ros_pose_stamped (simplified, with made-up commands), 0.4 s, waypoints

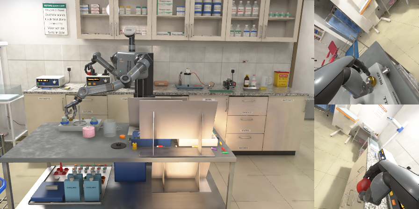R 87 -677 292, 0 0 -100, 45 -90 0, 32, tips 17 21 123, 26 70 125, 6 69 124, -14 43 57. L 755 68 69, 13 19 -97, -82 57 0, 12, tips 17 -27 123, 25 -68 125, 6 -43 72, -13 -41 63. Base. Camera 1747 1869 656, -72 -65 -24, -67 74 2
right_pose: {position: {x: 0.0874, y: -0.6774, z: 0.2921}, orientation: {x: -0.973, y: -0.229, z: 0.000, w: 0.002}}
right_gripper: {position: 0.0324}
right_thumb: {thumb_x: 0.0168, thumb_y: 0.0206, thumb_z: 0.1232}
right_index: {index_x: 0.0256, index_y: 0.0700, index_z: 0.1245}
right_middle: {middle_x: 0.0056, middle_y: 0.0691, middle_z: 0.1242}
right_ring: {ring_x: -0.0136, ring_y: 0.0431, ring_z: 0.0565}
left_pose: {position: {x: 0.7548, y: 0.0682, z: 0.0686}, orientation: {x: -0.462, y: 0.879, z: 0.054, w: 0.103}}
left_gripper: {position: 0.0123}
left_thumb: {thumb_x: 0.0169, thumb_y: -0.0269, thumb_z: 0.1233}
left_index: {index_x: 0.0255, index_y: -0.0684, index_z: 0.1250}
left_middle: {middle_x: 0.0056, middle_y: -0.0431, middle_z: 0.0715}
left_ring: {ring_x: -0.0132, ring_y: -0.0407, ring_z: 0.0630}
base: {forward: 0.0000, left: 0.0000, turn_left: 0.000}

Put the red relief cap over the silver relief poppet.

right_pose: {position: {x: 0.0871, y: -0.6772, z: 0.2923}, orientation: {x: -0.973, y: -0.229, z: -0.001, w: 0.002}}
right_gripper: {position: 0.0177}
right_thumb: {thumb_x: 0.0179, thumb_y: 0.0346, thumb_z: 0.1203}
right_index: {index_x: 0.0256, index_y: 0.0639, index_z: 0.1230}
right_middle: {middle_x: 0.0056, middle_y: 0.0616, middle_z: 0.1218}
right_ring: {ring_x: -0.0134, ring_y: 0.0425, ring_z: 0.0560}
left_pose: {position: {x: 0.7410, y: 0.0813, z: 0.1027}, orientation: {x: -0.474, y: 0.874, z: 0.046, w: 0.093}}
left_gripper: {position: 0.0122}
left_thumb: {thumb_x: 0.0171, thumb_y: -0.0265, thumb_z: 0.1233}
left_index: {index_x: 0.0255, index_y: -0.0663, index_z: 0.1250}
left_middle: {middle_x: 0.0056, middle_y: -0.0438, middle_z: 0.0741}
left_ring: {ring_x: -0.0133, ring_y: -0.0400, ring_z: 0.0660}
base: {forward: 0.0001, left: 0.0000, turn_left: 0.000}
